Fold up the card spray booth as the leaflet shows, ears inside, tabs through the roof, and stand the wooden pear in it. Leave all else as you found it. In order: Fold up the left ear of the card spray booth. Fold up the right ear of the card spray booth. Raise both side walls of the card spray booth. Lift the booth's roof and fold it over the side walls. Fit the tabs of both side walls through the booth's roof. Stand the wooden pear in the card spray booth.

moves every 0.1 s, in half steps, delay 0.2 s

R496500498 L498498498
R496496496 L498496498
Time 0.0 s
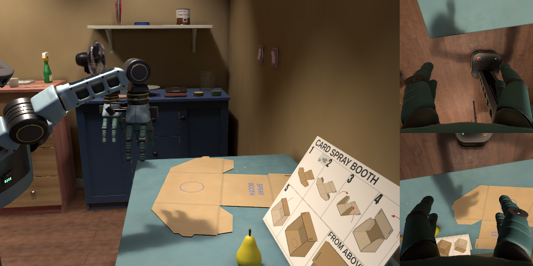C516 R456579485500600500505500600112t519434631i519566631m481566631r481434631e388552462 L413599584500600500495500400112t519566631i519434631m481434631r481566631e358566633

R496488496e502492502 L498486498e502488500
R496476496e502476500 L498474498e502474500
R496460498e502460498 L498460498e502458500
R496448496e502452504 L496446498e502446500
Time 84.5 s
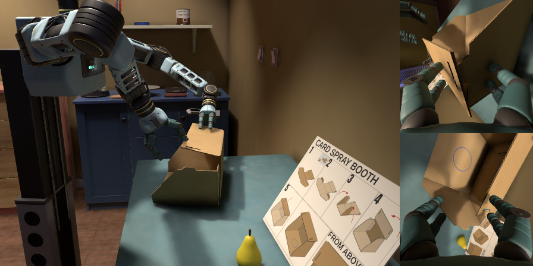C516 R476585506545586523577449539080t518452631i519548631m481549631r481452631e441498429 L505595571490557418506582557080t519548631i519452631m481452631r481548631e450527646

R507492433500452500500e412492447
R507492437500452500500e420496458 Li500503500
R509494439502452498500e427506466
R514496449506454496500e442516474 Lr500499499
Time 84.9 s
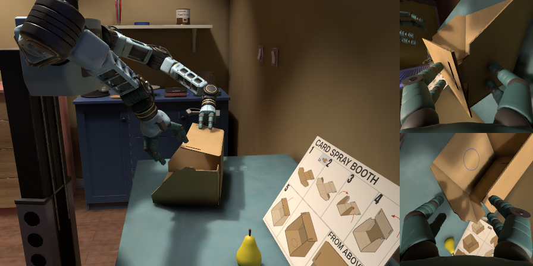C516 R477584496537586535564449558080t518452631i519548631m481549631r481452631e426497419 L505595571490557418506582557080t519548631i519452631m481452631r481548631e450527646

R521502458510456493500e460518481
R528508472515458493500e483528491
R535516483521458490500e500538496
R540520493527460490500e512550499
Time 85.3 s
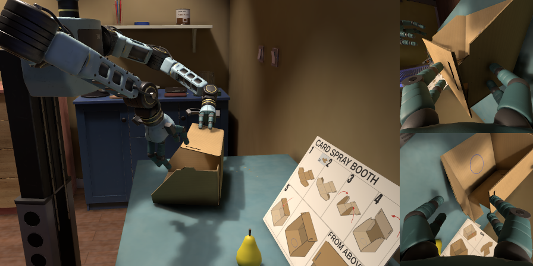C516 R480584488529583547546445569080t518452631i519548631m481549631r481452631e417500415 L505595571490557418506582557080t519548631i519453631m481452631r481548631e450527646

R544522499529462488500 Lr500500501
R544522501531464488500
R544524501531464486500
R544522503531464486500
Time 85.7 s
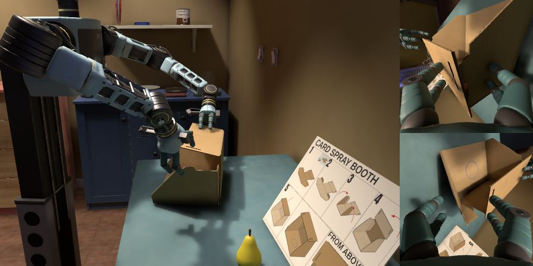C516 R487587488521574564528432568080t518452631i519548631m481549631r481452631e420508415 L505595571490557418506582557080t519548631i519452631m481452631r481548631e450527646

R544522503531464486500
R534516503527472488500 Li500502500
R520510504
hold
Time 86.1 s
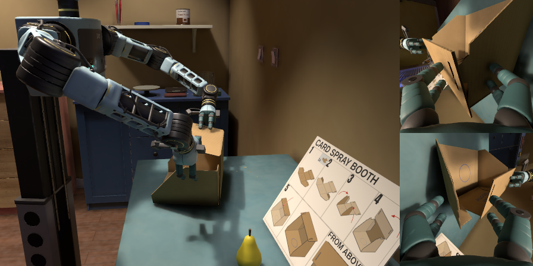C516 R494591488511560579510420559080t518452631i519548631m481549631r481452631e427517420 L505595571490557418506582557080t519548631i519452631m481452631r481548631e450527646

hold
R498498500
R498498500500500500500
hold
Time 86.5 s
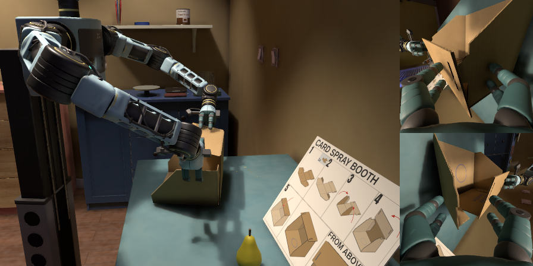C516 R495592488510557581507418557080t518452631i519548631m481549631r481452631e429519421 L505595571490557418506582557080t519548631i519452631m481452631r481548631e450527646

hold
R500496526e504516506 Li500503501r500500499
R504492552e509524511
R506490572e517528517
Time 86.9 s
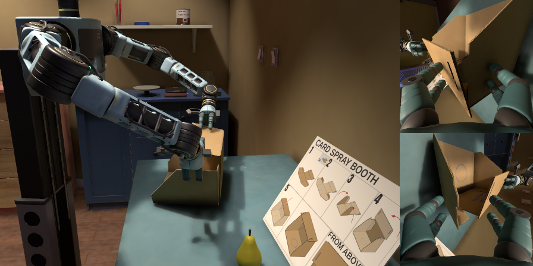C516 R495591489510557581507418557080t518452631i519548631m481549631r481452631e429520421 L505595571490557418506582557080t519548631i519452631m481452631r481548631e450527646

R508490580
R508490578 Lr500500501
R508492574
R507492564
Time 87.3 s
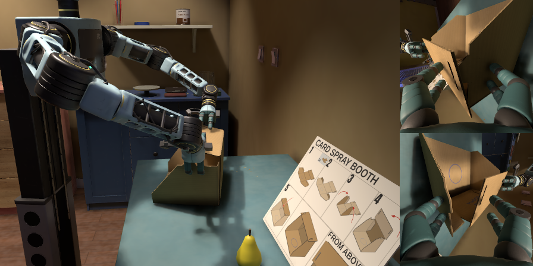C516 R497590501509557581507418557080t518452631i519548631m481549631r481452631e432523424 L505595571490557418506582557080t519548631i519452631m481452631r481548631e450527646

R504494554
R501496536 Li500503500
R499498518
hold
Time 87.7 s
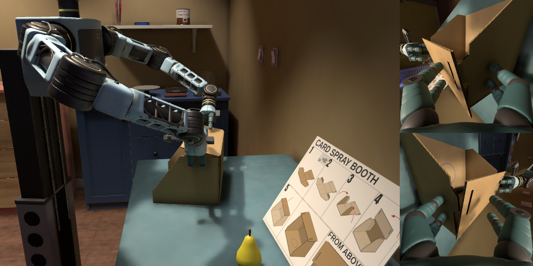C516 R498589511509557581507418557080t518452631i519548631m481549631r481452631e436524427 L505595571490557418506582557080t519548631i519452631m481452631r481548631e450527646

hold
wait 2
R498502500
R496512500 L496508498
R496526500 L496514498
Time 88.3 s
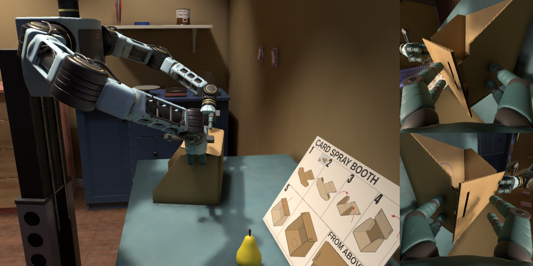C516 R498589511510557581507418557080t518452631i519548631m481549631r481452631e436524427 L505595571490557418506582557080t519548631i519452631m481452631r481548631e450527646

R494536500 L494520500
R494540502e507520513 L494520500
R496538500e507518513 L496520498
R496536500e507516513 L496520498
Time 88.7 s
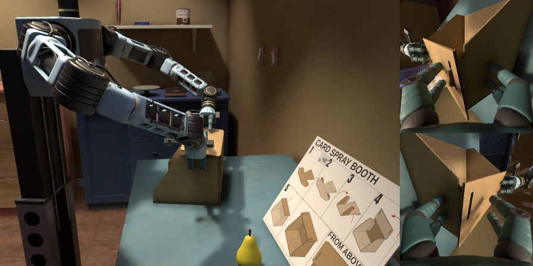C516 R498594511510557581507418557080t518452631i519548631m481549631r481452631e437527428 L505597571490557418506582556081t519548631i519452631m481452631r481548631e450528646

R498532500e505520512 L498518500e499516492
R496524500e501520510 L498514500r500499499e498518494
R498514500
L498506498i500505501
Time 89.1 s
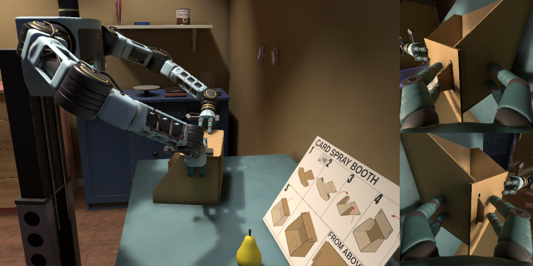C516 R498600512510557582507418557081t518452631i519549631m481549631r481452631e437530430 L505600571490557418506582556082t519548631i519450631m481450631r481548631e450530645

Ri500497500m500497500 Li500507501m500504500
Rm500497500r500502500 Lr500501500
Rt500504500i500491501m500492501r500507500 Lm500505501
Rt500506500i500489501m500489501r500510500 Li500508501m500505501
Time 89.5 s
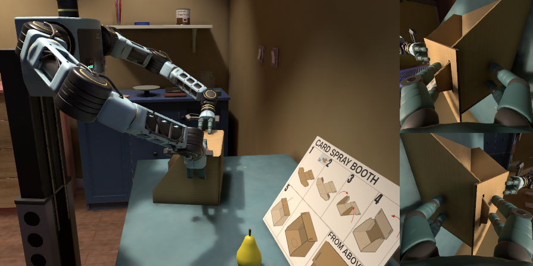C516 R498600512510557582507418556082t518452631i519551630m481551631r481453631e437531430 L505600571490556418506583556082t519548631i519450631m481450630r481547631e450531644

R498498498t500505500i500490501m500490501r500508500 L498496500t500502500i500506501m500503501r500502500
R498486496t500501500i500494501m500494501r500502501 L498486502m500503501
R497470482t500496500i500499500m500499500r500496500 L499468516m500503501
R495448462t500495500i500501500m500501500r500494500 L503448536
R491438440492502499500 L505434558506500498500i500499500m500499500
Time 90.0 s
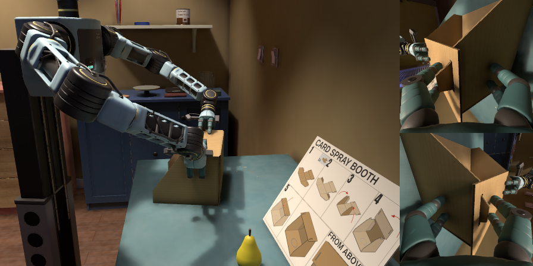C516 R498599511510557582507418557076t518455631i519548631m481548631r481456631e436530429 L505600571490557418506582556081t519550631i519452631m481451631r481549631e449530646

R486440427479508494500 L506436572516500497500i500496500
R491460416467514493500e465430459 L506442580524502496500
R507488411463518491500 L508448582528502496500
R525508408461518491500 L509458569526500498500
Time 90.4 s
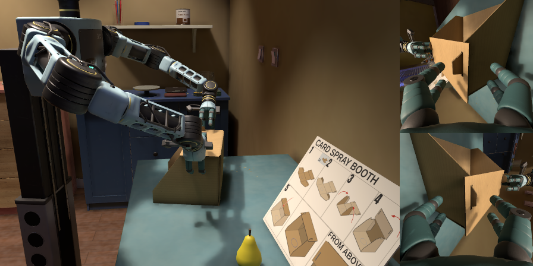C516 R497591502513562577507422562082t518451631i519549631m481550631r481451631e430521422 L506590581491561421507579561081t519550631i519453632m481452631r481549631e445523651

R533520407461518491500 L507474544516500499500i500499499
R535522407459518491500
R535524407459520489500 Lm500499500
R535524405459520489500e504474500
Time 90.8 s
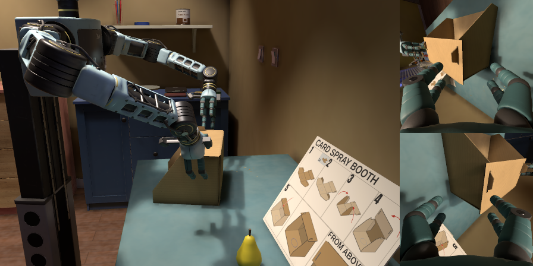C516 R501592486523576560511437577082t518451631i519549631m481550631r481451631e428514419 L508584591492571430508571570083t519550631i519451631m481451631r481549631e444519654

R533524405459520489500e510474503
R533524407459520489500 Le506494498
R535524407459520489500
R537524407459518491500 L498498500
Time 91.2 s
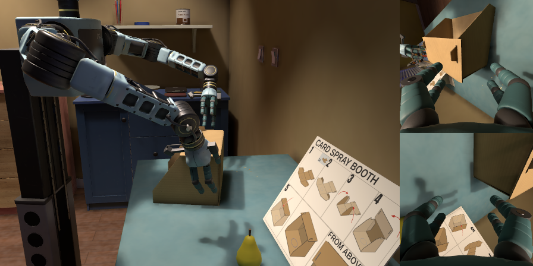C516 R506596470533586538517454587082t518451631i519549631m481550631r481451631e429510419 L508584592492571430509571570083t519550631i519451631m481451631r481549631e444519654

R537524407459518491500e517508511
R535526407459520491500e519516513
R535526407457520489500
R535526407457520489500
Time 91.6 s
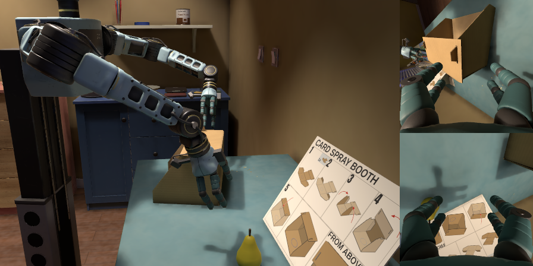C516 R513601454540590515524474593082t518451631i519549631m481550631r481451631e431510421 L508584592492571430509571570083t519550631i519451631m481451631r481549631e444518654

R535526407459520489500
R528522424465516491500
R518512452
hold
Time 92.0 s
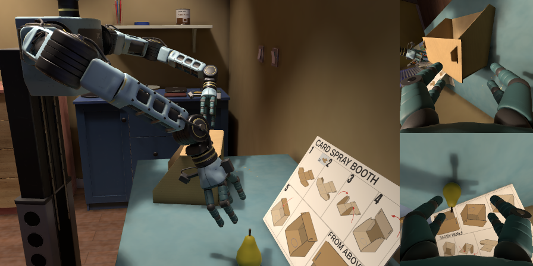C516 R519605438545588489534494594082t518451631i519549631m481550631r481451631e435513423 L508584592492571430509571570083t519550631i519451631m481451631r481549631e444518654

hold
hold
hold
hold
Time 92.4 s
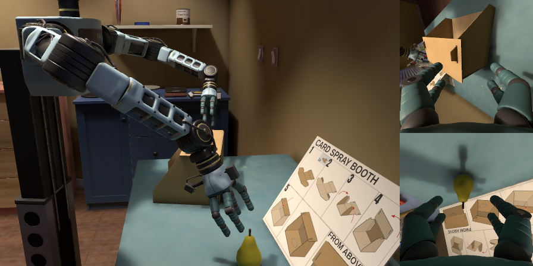C516 R521606434547587482537500593082t518451631i519549631m481550631r481451631e435514424 L508584592492571430509571570083t519550631i519451631m481451631r481549631e444518654

hold
R503540490t500505500i500495500m500495500r500505500
R511580481500502500500
R516606479i500495500m500495500r500505500
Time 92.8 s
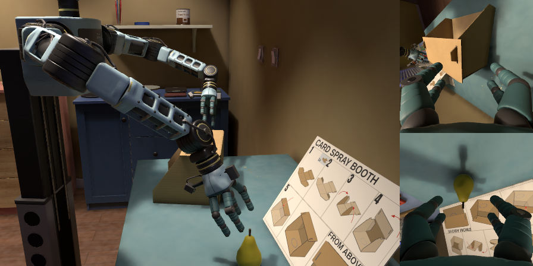C516 R521607434547587482537500593081t518452631i519549631m481549631r481451631e436515425 L508584592492571430509571570083t519550631i519451631m481451631r481549631e444518654

R523606480t500504500i500495500m500495500r500505500e549566562
R525594484t500507500i500488500m500489500r500511500e543566567
R525576488t500502500i500498500m500497500r500502500
R515548493
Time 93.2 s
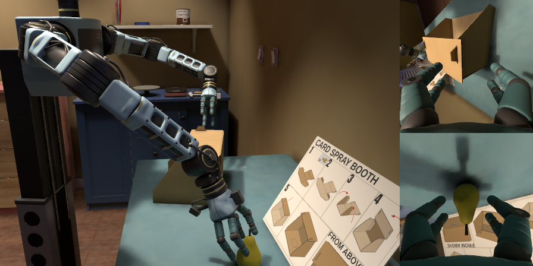C516 R525625430546587482537500593067t518458631i519542631m481542631r481458631e443525433 L508584592492571430509571570083t519550631i519451631m481451631r481549631e444518654

hold
Ri500502500m500502500
hold
hold
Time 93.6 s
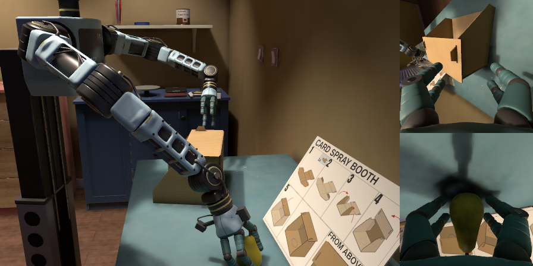C516 R527631429546587482537500593067t518458631i519542631m481541631r481458631e445530439 L508584592492571430509571570083t519550631i519451631m481451631r481549631e444518654

hold
hold
hold
R496498502
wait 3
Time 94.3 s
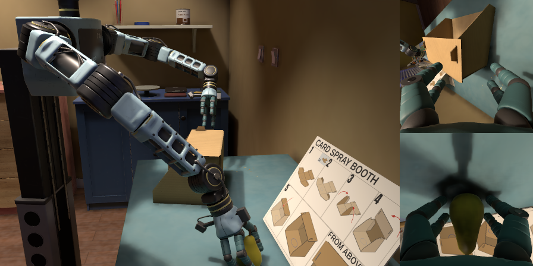C516 R527631429546587481537500593067t518458631i519542631m481542631r481458631e446530439 L508584592492571430509571570083t519550631i519451631m481451631r481549631e444518654

R496496500t500512500i500488500m500488500r500512500
hold
Rt500512500i500488500m500488500r500512500
Rt500512500i500488500m500488500r500512500
Rt500499500i500501500m500500499r500512500
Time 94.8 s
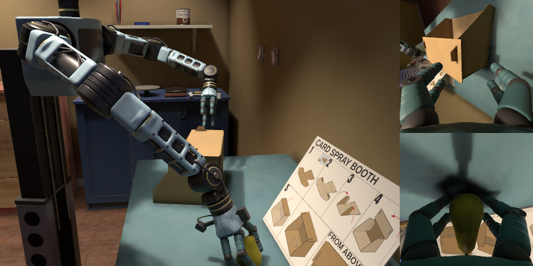C516 R527631429546587481537500593049t518468631i519533631m481533631r481467631e445530438 L508584592492571430509571570083t519550631i519451631m481451631r481549631e444518654

Rt500503499i500495499m500495499r500504499
Rt500507498i500487497m500487497r500509497
R496496500t500512497i500479495m500479495r500514495
R496486500r500516495
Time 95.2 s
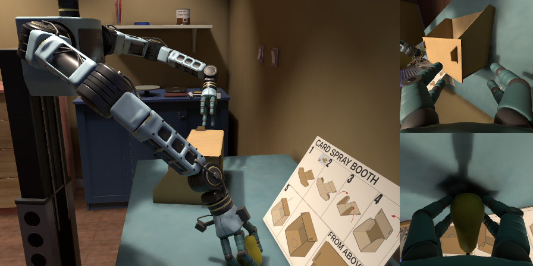C516 R527631429546587481537500593048t519470631i519533631m481532631r481471632e445530438 L508584592492571430509571570083t519550631i519451631m481451631r481549631e444518654

R496470500i500482496m500482496
R496450500
R496436500r500515496
R496446500
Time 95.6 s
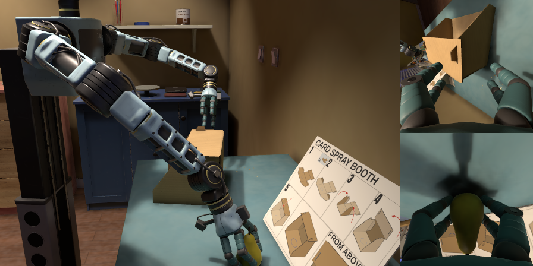C516 R527628429546587481537500593045t519470631i519532631m481530631r481472631e445527436 L508584592492571430509571570083t519550631i519451631m481451631r481549631e444518654

hold
hold
hold
hold
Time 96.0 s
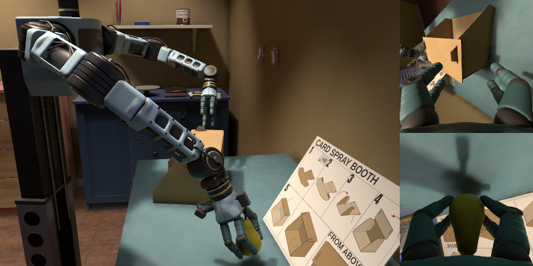C516 R527621429547587481537500593043t519471631i519530631m481529631r481472631e443523433 L508584592492571430509571570083t519550631i519451631m481451631r481549631e444518654

hold
R460496529500496502500e482498479
R424494558500494504500
R396492580500492504500
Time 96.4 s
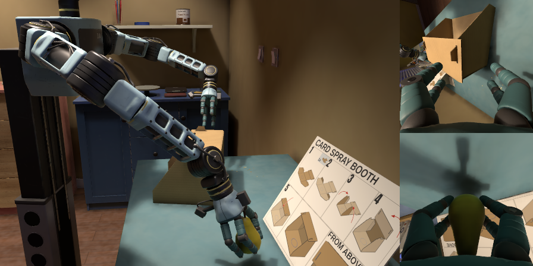C516 R527621429546587481537500593042t519471631i519530631m481529631r481472631e442523432 L508584592492571430509571570083t519550631i519451631m481451631r481549631e444518654

R386490587502492504500
R385490589502492506500
R385492589502492506500
R385492591503492508500
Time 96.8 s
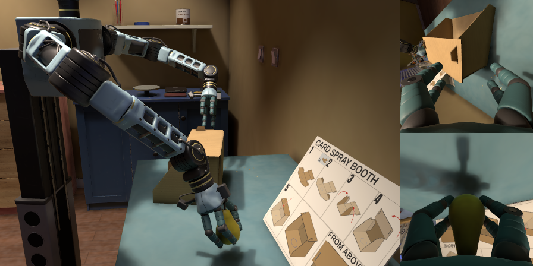C516 R511620442545588483533501594042t519471631i519530631m481529631r481472631e434521424 L508584592492571430509571570083t519550631i519451631m481451631r481549631e444518654

R385494591503492508500
R383494591503492508500e481502489
R383494589502492506500
R383494589502492506500
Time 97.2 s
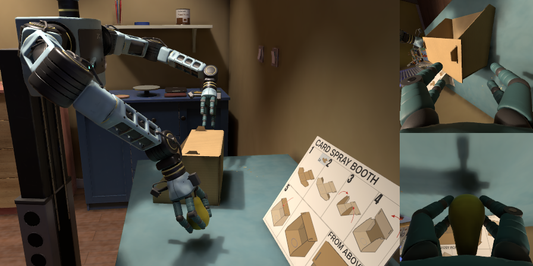C516 R493619457542590486529501596042t519471631i519530631m481529631r481472631e428521421 L508584592492571430509571570083t519550631i519451631m481451631r481549631e444518654

R383494589503492508500
R385494589503492508500
R385494589503492508500e513528515
R387494589502492506500e522534524
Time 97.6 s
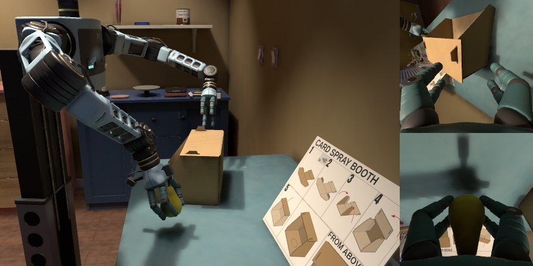C516 R474618471540591489525501597042t519471631i519530631m481529631r481472631e427524421 L508584592492571430509571570083t519550631i519451631m481451631r481549631e444518654

R391494591502492506500e531540534
R403494600502492506500
R422496608502492506500
R447500620502492504500
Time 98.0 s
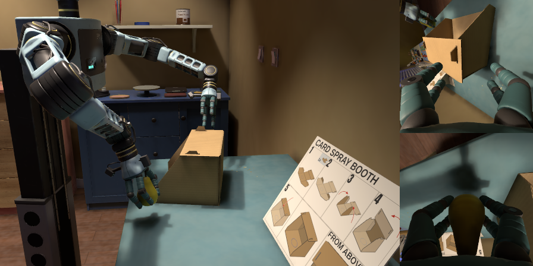C516 R456617487537592492520501598042t519471631i519530631m481529631r481472631e431530426 L508584592492571430509571570083t519550631i519451631m481451631r481549631e444518654

R470504631502490502500
R489506637502490500500e561562620
R505508636500488500500
R524512631500486498500i501484496m501484496r501515496
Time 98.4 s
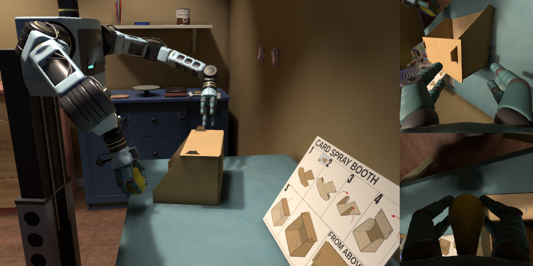C516 R448617506536593494515500599042t519471631i519530631m481529631r481472631e441542442 L508584592492571430509571570083t519550631i519451631m481451631r481549631e444518654

R544516623502484498500
R563522613502484496500i501484496m501484496r501515496
R580524600502484496500i501484496m501484496r501515496
R597526581502486496500i501484496m501484496r501515496
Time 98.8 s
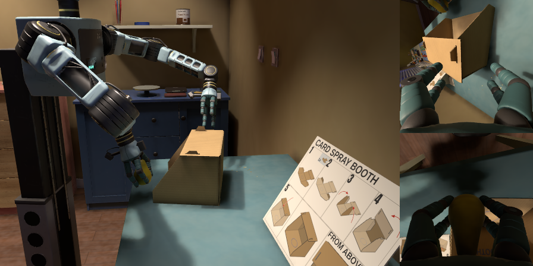C516 R453620528537593496508501600042t519471631i519530631m481529631r481472631e448548460 L508584592492571430509571570083t519550631i519451631m481451631r481549631e444518654

R609528560502488496500i501484496m501484496r501515496e520490557
R615528535i501484496m501484496r501515496e517486543
R616528515i501484496m501484496r501515496e514486531
R596524502i501484496m501484496r501515496
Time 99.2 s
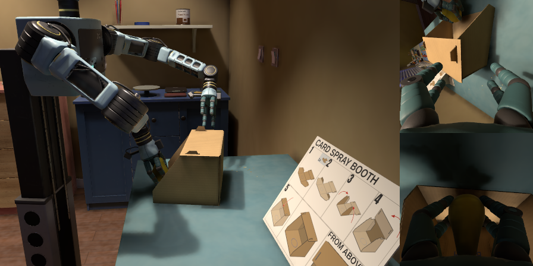C516 R468625542539592499501501600042t519471631i519530631m481529631r481472631e451547472 L508584592492571430509571570083t519550631i519451631m481451631r481549631e444518654

R572522496i501484496m501484496r501515496
R546520494i501484496m501484496r501515496
R526516494i502484496m502484496r502515496
R512510495i502484496m502484496r502515496
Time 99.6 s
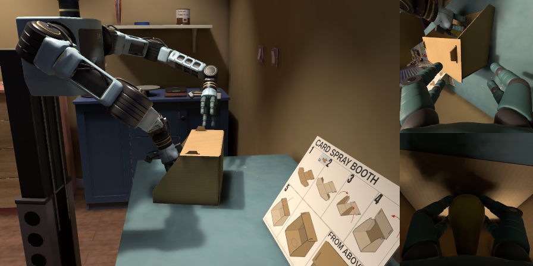C516 R483629544539592499500501600042t519471631i519530631m481529631r481472631e452546475 L508584592492571430509571570083t519550631i519451631m481451631r481549631e444518654

Ri502484496m502484496r502515496
Ri502484496m502484495r502515496
Ri502484496m502483495r502515496
R498500498i502484496m502484496r502516496
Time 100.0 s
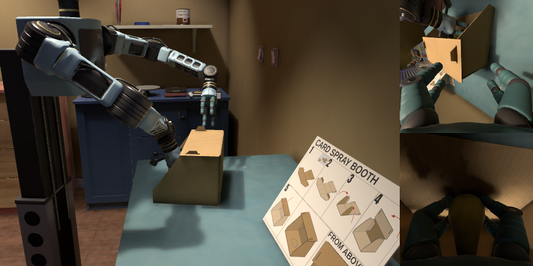C516 R486631543539592500500500600042t519471631i519530631m481529631r481472631e451547475 L508584592492571430509571570083t519550631i519451631m481451631r481549631e444518654

Rt499509498i502484496m502485496r502516496
Rt499505499i501492498m501492498r501508498
Rt500501500i500501500m500499500r500499500
Rt500498500i500503500m500502500r500497500
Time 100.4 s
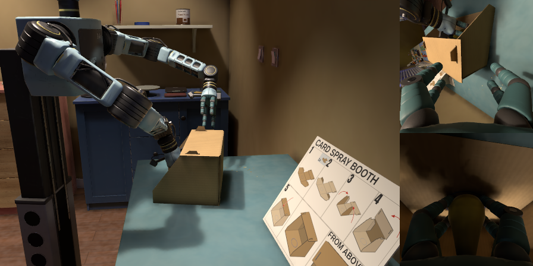C516 R486631543539592500500500600042t519471631i519530631m481528631r481473631e451547475 L508584592492571430509571570083t519550631i519451631m481451631r481549631e444518654

Rt500496500i500504500m500504500r500495500
Rt500489500i500510500m500511500r500488500
Rt500479500i500520500m500520500r500482500
Rt500484500i500522499m500516500
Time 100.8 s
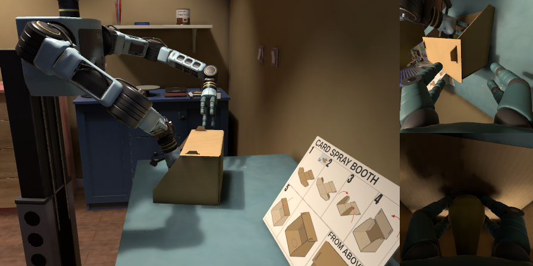C516 R486631543539592500500500600048t519468631i519533630m481531631r481469631e451547476 L508584592492571430509571570083t519550631i519451631m481451631r481549631e444518654

Rt500492500i500519499m500509500
Ri500505500r500496500
Rt500501500i500496501
Ri500493501
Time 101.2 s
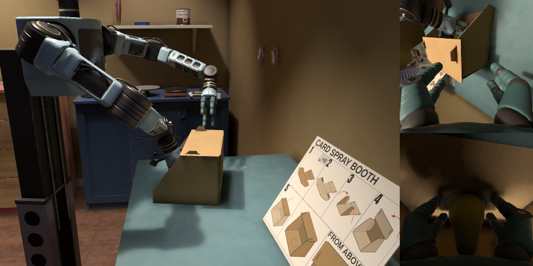C516 R486631543539592500500500600087t519451631i519554630m481547631r481453631e451547476 L508584592492571430509571570083t519550631i519451631m481451631r481549631e444518654

hold
hold
hold
R492494499
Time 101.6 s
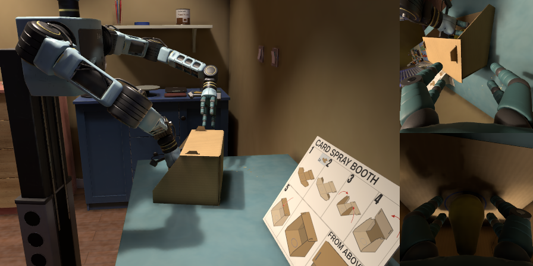C516 R486631543539592500500500600081t519452631i519549631m481547631r481452631e451547476 L508584592492571430509571570083t519550631i519451631m481451631r481549631e444518654

R482486499
R468474499
R456466497
R440456497
R425448496
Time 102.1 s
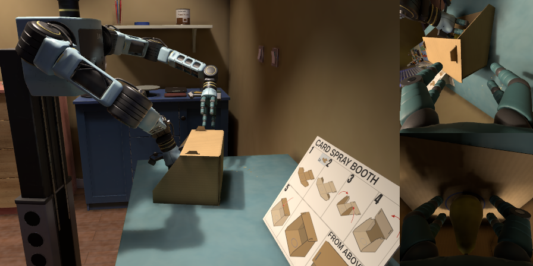C516 R483629543539592500499500600080t519452631i519548631m481547631r481452631e452546474 L508584592492571430509571570083t519550631i519451631m481451631r481549631e444518654

R413438493500500502500e504488478
R405430487e506486477
R402424482498498506500
R404418475499496510500
